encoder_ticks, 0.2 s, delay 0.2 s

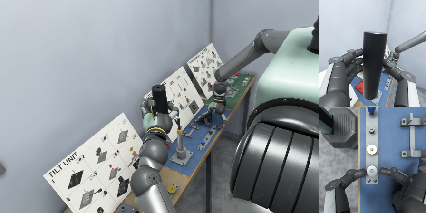R joints 73 60 -122 67 -38 34 100, 455 -456 19, -3 43 -90, 100 8 1, 29, tips 0 -24 129, 23 102 129, 0 23 131, -23 101 131. L joints 2 22 -15 133 -42 -15 132, 476 -31 418, 51 -86 0, -86 -51 0, 42, tips 0 31 144, 23 -28 146, 0 -29 146, -23 -29 146. Torso joints 827. Base. Camera 71 464 828, 53 -65 -54, -81 -57 -12
2875,2734,656,2805,1615,2432,3180,29,0,-24,129,23,102,129,0,23,131,-23,101,131,2075,2304,1879,3565,1575,1882,3552,42,0,31,144,23,-28,146,0,-29,146,-23,-29,146,827,0,0,2048

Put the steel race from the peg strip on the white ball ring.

2874,2735,656,2805,1616,2432,3180,12,0,-14,129,23,102,129,0,16,131,-23,103,129,2075,2304,1879,3566,1575,1881,3552,28,0,-9,127,23,-3,138,0,-5,139,-23,-3,137,827,0,0,2048
